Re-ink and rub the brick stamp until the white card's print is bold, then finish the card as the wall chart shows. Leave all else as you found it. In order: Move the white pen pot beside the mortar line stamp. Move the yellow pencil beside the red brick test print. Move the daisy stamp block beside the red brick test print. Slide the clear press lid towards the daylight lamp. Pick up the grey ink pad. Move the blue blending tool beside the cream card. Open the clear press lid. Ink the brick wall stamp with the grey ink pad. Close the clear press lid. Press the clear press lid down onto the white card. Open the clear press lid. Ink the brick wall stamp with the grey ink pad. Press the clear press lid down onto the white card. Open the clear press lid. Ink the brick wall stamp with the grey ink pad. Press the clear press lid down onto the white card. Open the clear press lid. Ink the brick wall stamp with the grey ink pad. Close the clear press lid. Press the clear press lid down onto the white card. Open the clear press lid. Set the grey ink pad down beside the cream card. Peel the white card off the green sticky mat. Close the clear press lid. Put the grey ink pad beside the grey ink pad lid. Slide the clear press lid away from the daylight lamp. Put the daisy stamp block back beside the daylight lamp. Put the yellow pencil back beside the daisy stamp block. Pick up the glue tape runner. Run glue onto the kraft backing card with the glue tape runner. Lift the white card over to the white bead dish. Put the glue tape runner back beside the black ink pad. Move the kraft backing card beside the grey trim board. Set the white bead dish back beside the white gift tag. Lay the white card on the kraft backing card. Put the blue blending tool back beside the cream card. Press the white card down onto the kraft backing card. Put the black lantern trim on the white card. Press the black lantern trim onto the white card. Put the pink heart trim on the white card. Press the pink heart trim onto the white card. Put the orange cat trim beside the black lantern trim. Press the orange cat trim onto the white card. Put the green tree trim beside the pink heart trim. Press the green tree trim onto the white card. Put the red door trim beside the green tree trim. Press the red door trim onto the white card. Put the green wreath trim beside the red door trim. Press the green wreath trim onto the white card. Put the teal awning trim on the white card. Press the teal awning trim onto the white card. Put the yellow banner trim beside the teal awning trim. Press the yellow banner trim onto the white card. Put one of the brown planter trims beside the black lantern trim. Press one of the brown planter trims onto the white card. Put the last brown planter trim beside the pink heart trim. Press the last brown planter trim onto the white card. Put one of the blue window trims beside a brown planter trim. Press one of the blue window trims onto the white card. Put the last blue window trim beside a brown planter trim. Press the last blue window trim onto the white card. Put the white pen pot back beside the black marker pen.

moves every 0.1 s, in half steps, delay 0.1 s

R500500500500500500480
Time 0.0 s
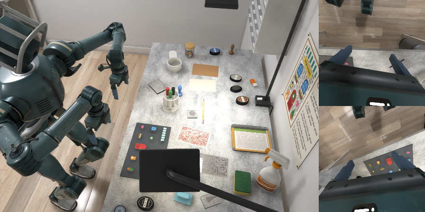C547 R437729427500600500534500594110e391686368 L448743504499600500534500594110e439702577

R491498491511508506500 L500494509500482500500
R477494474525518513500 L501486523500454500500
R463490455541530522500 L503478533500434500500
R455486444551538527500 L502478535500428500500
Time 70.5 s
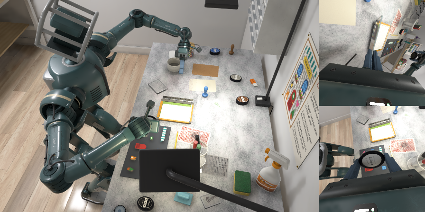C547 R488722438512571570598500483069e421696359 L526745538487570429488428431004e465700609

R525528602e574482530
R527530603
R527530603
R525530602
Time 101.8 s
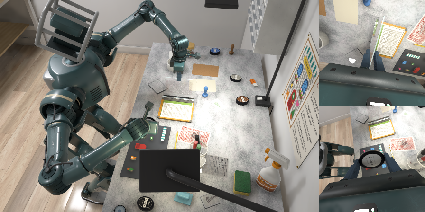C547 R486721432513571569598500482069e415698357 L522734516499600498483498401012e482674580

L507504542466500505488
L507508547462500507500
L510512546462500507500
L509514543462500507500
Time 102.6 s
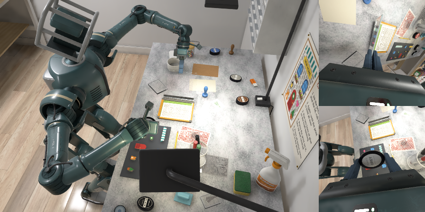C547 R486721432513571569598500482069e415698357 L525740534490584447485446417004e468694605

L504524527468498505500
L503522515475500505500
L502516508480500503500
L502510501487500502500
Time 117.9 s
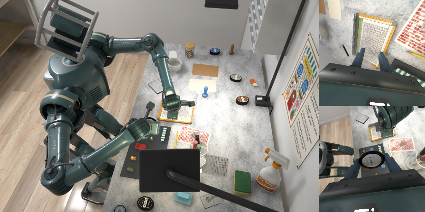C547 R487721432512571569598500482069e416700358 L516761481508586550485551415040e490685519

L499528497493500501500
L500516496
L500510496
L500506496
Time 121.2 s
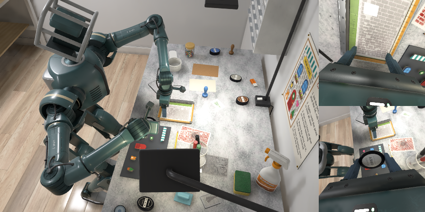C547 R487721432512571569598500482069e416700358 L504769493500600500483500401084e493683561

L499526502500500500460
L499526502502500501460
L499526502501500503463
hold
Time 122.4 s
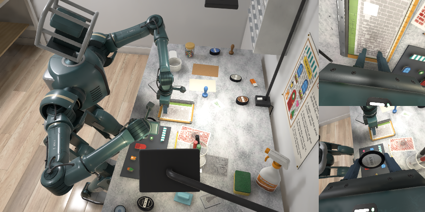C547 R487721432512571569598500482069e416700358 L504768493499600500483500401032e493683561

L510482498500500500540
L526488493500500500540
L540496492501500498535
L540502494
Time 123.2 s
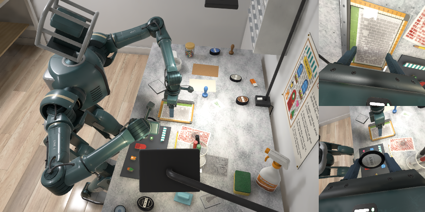C547 R487721432512571569598500482069e416700358 L514768492500600501483500401085e494685558

L500524500
L500522500
L500524500500500500460
L500526500500500500460
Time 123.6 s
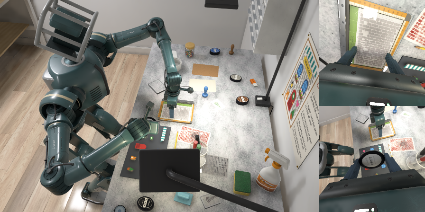C547 R487721432512571569598500482069e416700358 L514769492500600500483500401084e494686558

L499526502500500500460
L499526502500500500460
L499526502502500501461e502502492
L499526502
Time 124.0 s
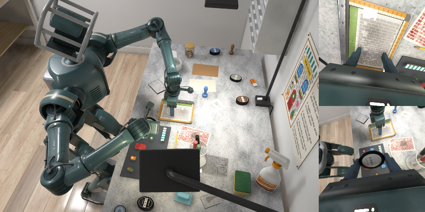C547 R487721432512571569598500482069e416700358 L514769491500600500483500402050e494685557

hold
hold
hold
hold
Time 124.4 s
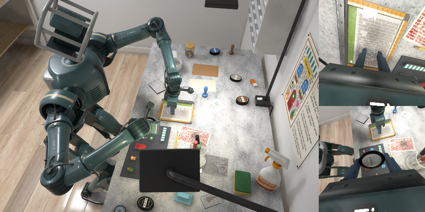C547 R487721432512571569598500482069e416700358 L514769491500600500483500402032e494685557

L499522506
L499510506
L499494506500500500540
L503488504500500500540
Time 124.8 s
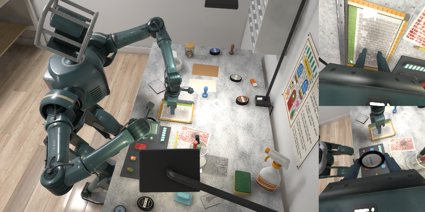C547 R487721432512571569598500482069e416700358 L514768492500600500483500402033e494685558

L510482498500500500540
L526488493500500500540
L540496492500500500534
L541502495
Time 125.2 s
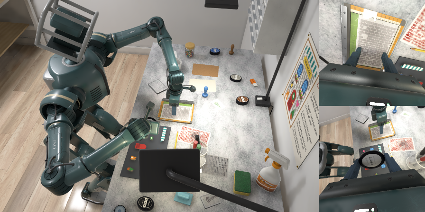C547 R487721432512571569598500482069e416700358 L519766491499600500483500402069e494685557

L532506495
L518510496
L505516498
L500522500
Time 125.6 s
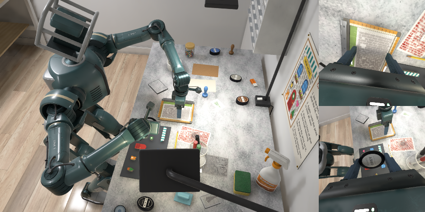C547 R487721432512571569598500482069e416700358 L523768490499600500483500402085e495687555

L500524500
L500522500
L500524500500498500460
L500524500500498500460
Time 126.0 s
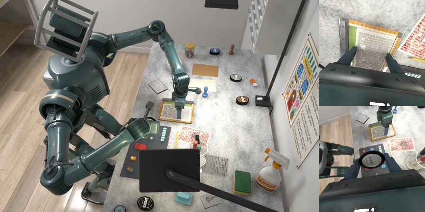C547 R487721432512571569598500482069e416700358 L523769490500600500483500401082e495688555

L499526502500500500460
L497526501500500500460
L498526504502500501466
hold
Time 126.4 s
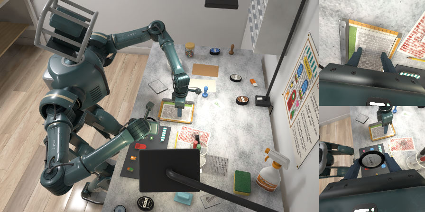C547 R487721432512571569598500482069e416700358 L523769490500600500483500401046e495688554

hold
hold
L499522506
L499510506
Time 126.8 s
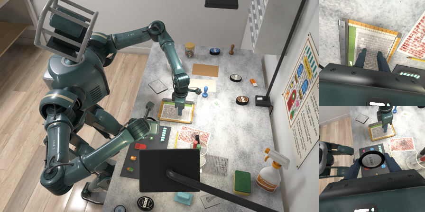C547 R487721432512571569598500482069e416700358 L523769490500600500483500401032e495688554

L500494504500500500540
L503486504500500500540
L509482500500500500540
L525490495501500498540
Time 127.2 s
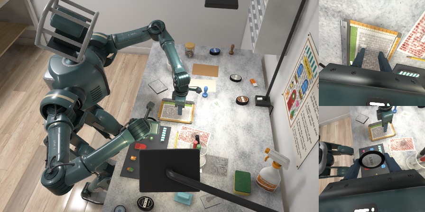C547 R487721432512571569598500482069e416700358 L524766490500600500483500401048e495687555

L540496492501500498537
L540502492500500500500
L531506494
L517512498
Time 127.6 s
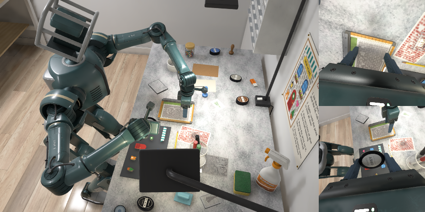C547 R487721432512571569598500482069e416700358 L532767489500600500483500401085e496689551

L505516498
L502522501
L500524500
L500522500
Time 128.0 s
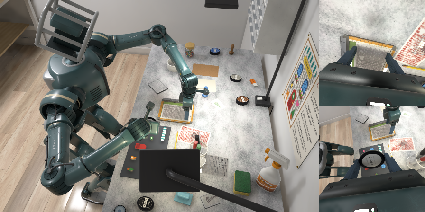C547 R487721432512571569598500482069e416700358 L532769489500600500483500401085e496691550

L500524500500500500460
L500524500500500500460
L500526500500500500460
L499526502502500501460
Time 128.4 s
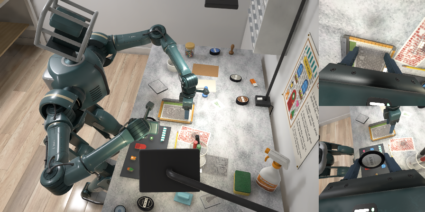C547 R487721432512571569598500482069e416700358 L533769489500600500483500401066e496691550

L498526499502500501464
hold
hold
hold
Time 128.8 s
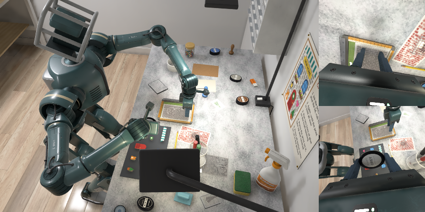C547 R487721432512571569598500482069e416700358 L533769488500600500483500401032e496691549

L499522506
L499508506
L497492505502500501508
L496470503
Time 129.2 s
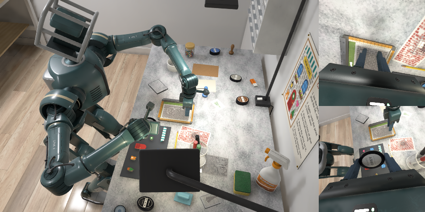C547 R487721432512571569598500482069e416700358 L532768489499600501483501401032e496691550

L491452495504500497500
L478460486515500497500
L467478478528500494500e491464436
L460488472535500494500e489472419
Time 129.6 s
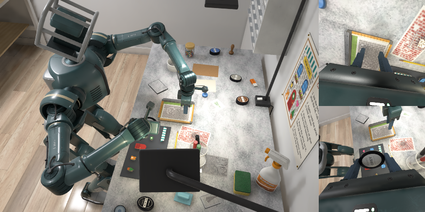C547 R487721432512571569598500482069e416700358 L528761486502599511483511402040e495685544

L458490473535500494500e487482418
L456492472535500494500
L456492472533500493500
L461492475530500495500
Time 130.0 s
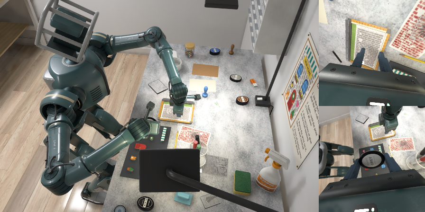C547 R487721432512571569598500482069e416700358 L519759480506593535484536408040e492682527

L468494479525500495500
L482498488515500497500
hold
hold
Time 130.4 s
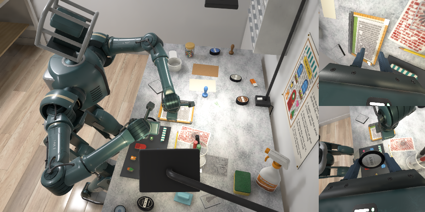C547 R487721432512571569598500482069e416700358 L515758477508588547485547413040e489682518

hold
hold
L501520494499500502500
L503540490
L503548495
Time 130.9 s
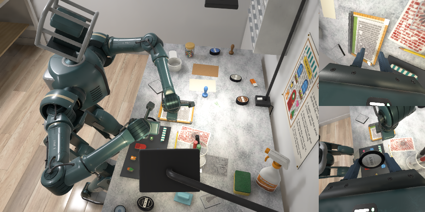C547 R487721432512571569598500482069e416700358 L515761476508588546485547413040e490685517

L503540504
L502528508
L502514508
L502504510
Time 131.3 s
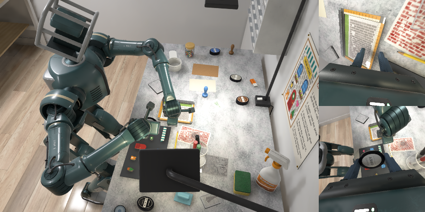C547 R487721432512571569598500482069e416700358 L516768477508588546484547413040e490689517

L502502510
L502500508
L501500507
L502498505
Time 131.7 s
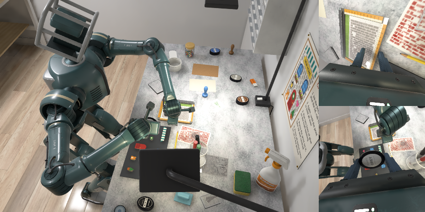C547 R487721432512571569598500482069e416700358 L516768479508588546484547413040e491688519

L500496504
L501492503503500499500
L501486503505500498500
L501478503511500497500
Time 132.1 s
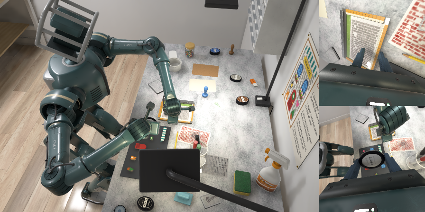C547 R487721432512571569598500482069e416700358 L516767480508588547485548413040e491687518

L501474503515500497500
L500468504517500498500
L501464507522500498500
L502458510525500495500
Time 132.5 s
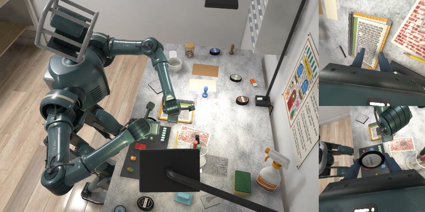C547 R487721432512571569598500482069e416700358 L516761480509582556486557419040e488686514

L502458510525500495500
L503458515518500496500
L504462518513500498500
L504464522
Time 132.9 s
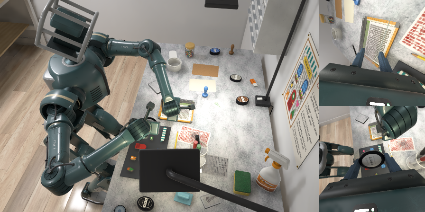C547 R487721432512571569598500482069e416700358 L517752483512572568487569429040e486683511

L504466522
L505466525
L505466525
L504468527
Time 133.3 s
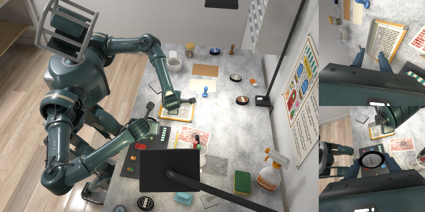C547 R487721432512571569598500482069e416700358 L518745488512571569487570430040e486678516

L506470528
L505472530496500500500
L506476531488500501494
L506482528482500504500
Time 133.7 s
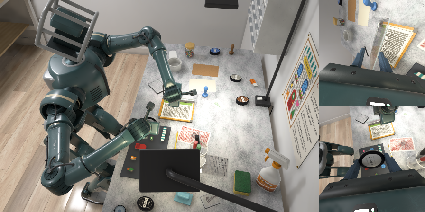C547 R487721432512571569598500482069e416700358 L519739494512573568487569428040e487672524

L505490521479500505500e503476554
L502494517478500504500e501480553
L504496518475500505490e503486558
L507494526471498507500
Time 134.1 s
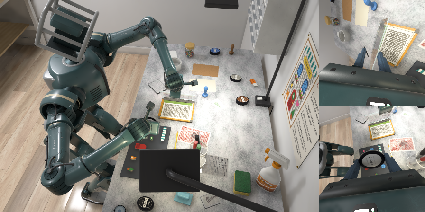C547 R487721432512571569598500482069e416700358 L519737498510583555485556419030e487668536

L507492533467498507489
L506492535463500505500
L505492537462500507497
L506492540462500507500
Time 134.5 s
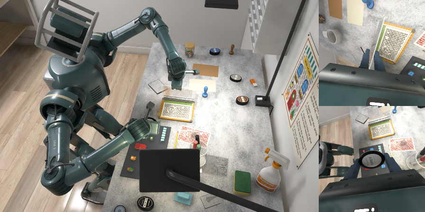C547 R487721432512571569598500482069e416700358 L521735505506594533484533407012e487667556

L508494540465500506500
L508496536469500506500
L506498528474500507500
L504500522477500506500
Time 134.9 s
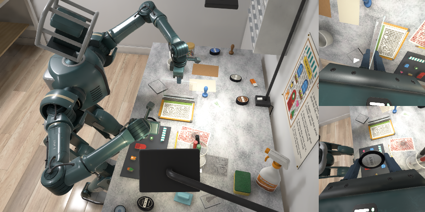C547 R487721432512571569598500482069e416700358 L522734513501600509483509402012e484671574

L504500522476500503500
L507502533472500506500
L509506543467500507488
L509508548462500507500
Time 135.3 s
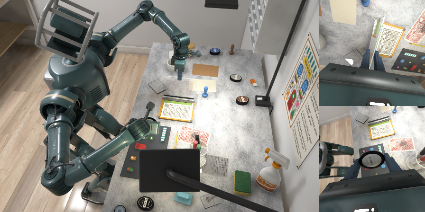C547 R487721432512571569598500482069e416700358 L523734519498599489483489402012e479678587

L508510545462500507500
L509514543462500507500
L509516543462500507500
L507520542462500507500e468540544
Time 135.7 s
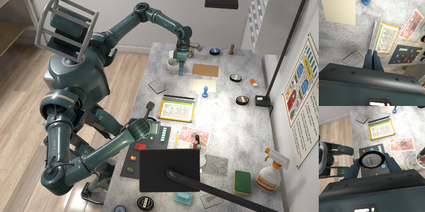C547 R487721432512571569598500482069e416700358 L525737528493592462484461409004e472689601

L506522540465500506500
L506522535467498507500
L505524530468498505500
L501520519473500504500
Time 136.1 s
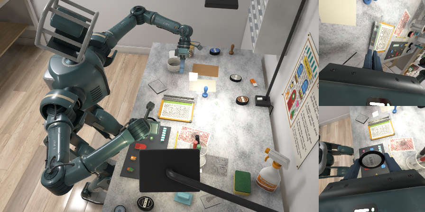C547 R487721432512571569598500482069e416700358 L526742536489579439487438422004e466696607

L500516509480500503500
L499510502487500502500
L498506499493500501500
L498502499497500501500
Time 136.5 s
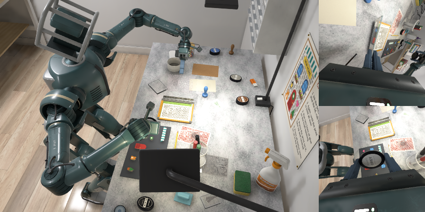C547 R487721432512571569598500482069e416700358 L526745538488570430488428431004e465699608

hold
hold
R506506523
R512514550
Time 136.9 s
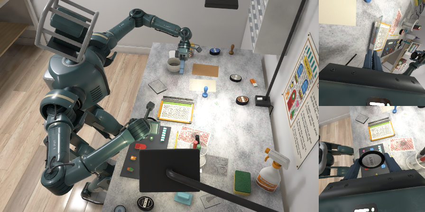C547 R487721433512571569598500482069e417700358 L526745538488570429488428431004e465699608

R519522576
R523524589
R524526599e573488529
R524528599501500498500
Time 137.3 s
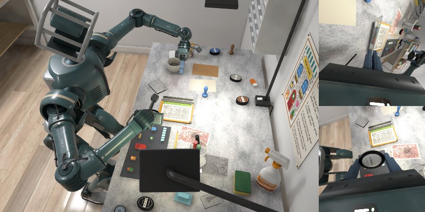C547 R492726451512571569598501483069e430699362 L526745538488570429488428431004e465699608

R526528600
R526528600
R525528602
R526528600e573488559
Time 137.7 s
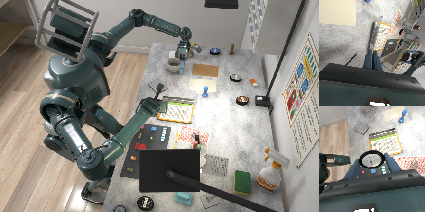C547 R497733473512571570599500483069e447698373 L526745538488570429488428431004e465699608

R526526600e570490564
R526526600e568494572
R526528600
R527528598
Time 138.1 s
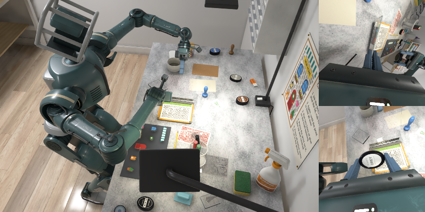C547 R502739497512571570599500483069e461697388 L526745538488570429488428431004e465699608

R527530598
R526536595
R521550584
R516564567
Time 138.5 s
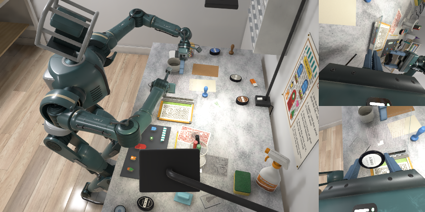C547 R506747514512571570599501483069e471700406 L526745538488570429488428431004e465699608

R512560550
R509550534
R506536523
R505524516e506506519
